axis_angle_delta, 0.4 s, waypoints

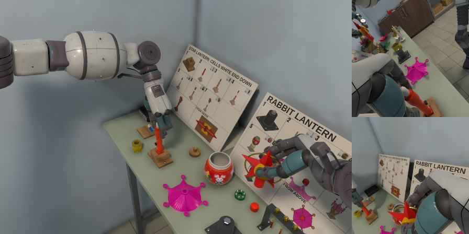R 661 -253 273, -2 71 -71, 100 3 0, 28, tips 22 32 153, 30 80 154, 7 80 154. L 770 123 145, 1 -2 -100, 51 86 -1, 22, tips 21 -29 153, 23 -87 155, 9 -55 92. Base. Camera 156 -290 770, 69 39 -61, 49 -87 0

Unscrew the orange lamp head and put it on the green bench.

right position: 0.0 -0.1 0.0; rotation: 0.99 -0.05 -0.15 0.1; gripper: 1.3; thumb: 0.2 2.3 -0.6; index: 0.0 -1.6 -0.5; middle: 0.0 -0.9 -0.4
left position: 0.0 -0.1 -0.1; rotation: 0.02 0.00 -1.00 45.6; gripper: 2.2; thumb: 0.0 0.0 0.0; index: 0.0 -0.1 0.0; middle: 0.0 0.0 0.0
base: 0.0 0.0 0.0
